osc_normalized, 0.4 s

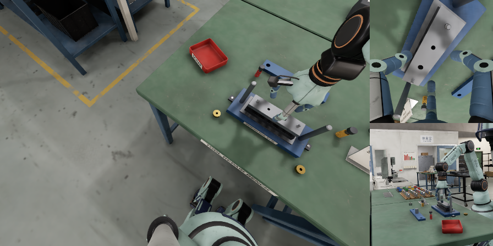R 392 143 95, -1 -1 -100, 100 2 -1, 78, tips 0 -47 146, 41 23 146, -40 23 146. Base. Camera 25 245 534, 28 23 -93, 62 -78 0

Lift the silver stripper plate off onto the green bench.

[0.005, -0.001, -0.011, 0.000, 0.000, -0.010, -0.10, 0.000, 0.000, 0.000, 0.000, 0.000, 0.000, 0.000, 0.000, 0.000, 0.000, 0.000, 0.000]
